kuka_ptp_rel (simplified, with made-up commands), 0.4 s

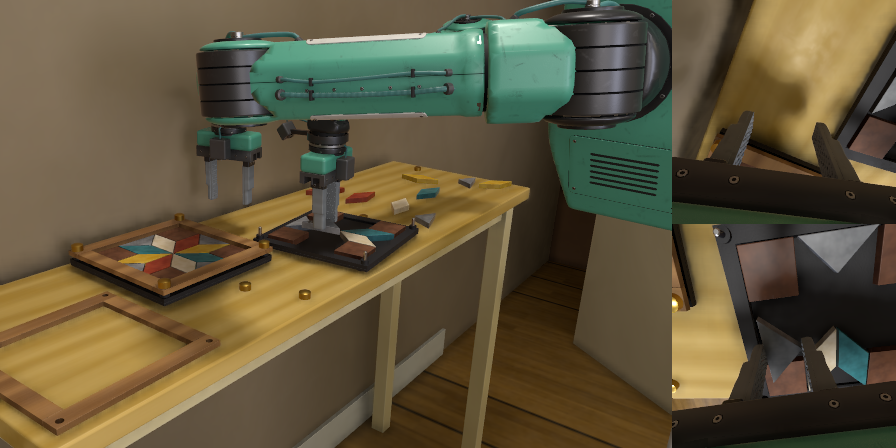R joints 89 -5 -102 81 91 -78 71, 517 164 924, 0 -1 -100, 25 -97 1, 36. L joints 84 31 -92 72 -94 84 -27, 715 210 931, 0 0 -100, -93 -36 0, 61. Torso joints 665. Base. Camera -171 976 1280, 60 -73 -33, -76 -64 4

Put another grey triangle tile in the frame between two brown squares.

R: PTP_REL {A1 -1.26, A2 -2.15, A3 -0.31, A4 -2.97, A5 -0.40, A6 0.05, A7 1.33}
R: GRIP(26.3)
